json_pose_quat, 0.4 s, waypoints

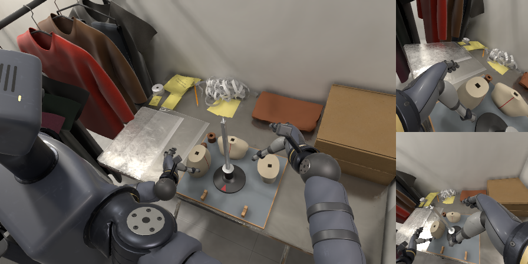R 466 -256 404, -4 74 -67, 100 5 0, 96, tips 15 -12 123, 21 106 124, 4 106 125, -13 107 122, -28 104 102. L 425 54 123, 76 -13 -64, -17 -99 0, 96, tips 15 25 116, 21 -118 117, 4 -118 118, -13 -119 114, -29 -115 94. Base. Camera 44 -444 1005, 45 47 -76, 59 -79 -14
{"right": {"position": [0.466, -0.256, 0.404], "rotation": [0.296, -0.629, -0.663, -0.280], "gripper": 0.096, "thumb": [0.015, -0.012, 0.123], "index": [0.021, 0.106, 0.124], "middle": [0.004, 0.106, 0.125], "ring": [-0.013, 0.107, 0.122], "little": [-0.028, 0.104, 0.102]}, "left": {"position": [0.425, 0.054, 0.123], "rotation": [0.036, 0.901, -0.077, 0.425], "gripper": 0.096, "thumb": [0.015, 0.025, 0.116], "index": [0.021, -0.118, 0.117], "middle": [0.004, -0.118, 0.118], "ring": [-0.013, -0.119, 0.114], "little": [-0.029, -0.115, 0.094]}, "base": [0.000, 0.000, 0.000]}

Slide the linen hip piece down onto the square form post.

{"right": {"position": [0.466, -0.256, 0.405]}, "left": {"position": [0.479, 0.047, 0.077], "rotation": [0.036, 0.903, -0.073, 0.421], "thumb": [0.015, 0.024, 0.115], "middle": [0.004, -0.119, 0.118], "ring": [-0.012, -0.119, 0.114], "little": [-0.029, -0.116, 0.094]}}
